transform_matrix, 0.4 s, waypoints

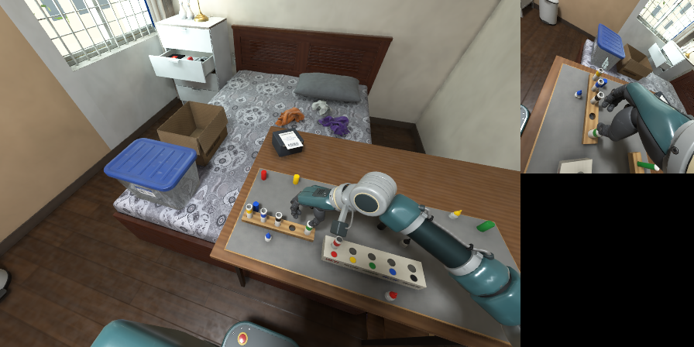R 436 -16 926, -4 3 -100, 37 93 2, 32, tips 15 23 125, 24 70 126, 7 70 126, -10 40 66, -22 40 58. Base. Camera 128 20 1445, 63 20 -75, 31 -95 0
matrix: -0.928 0.370 -0.041 0.436 0.368 0.929 0.034 -0.016 0.050 0.017 -0.999 0.926; gripper: 0.032; thumb: 0.015 0.023 0.125; index: 0.024 0.070 0.126; middle: 0.007 0.070 0.126; ring: -0.010 0.040 0.066; little: -0.022 0.040 0.058
base: 0.000 0.000 0.000

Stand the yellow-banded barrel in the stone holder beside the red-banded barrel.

matrix: -0.998 -0.063 -0.018 0.447 -0.063 0.998 0.004 0.096 0.018 0.006 -1.000 0.923; ring: -0.010 0.040 0.065; little: -0.021 0.039 0.060
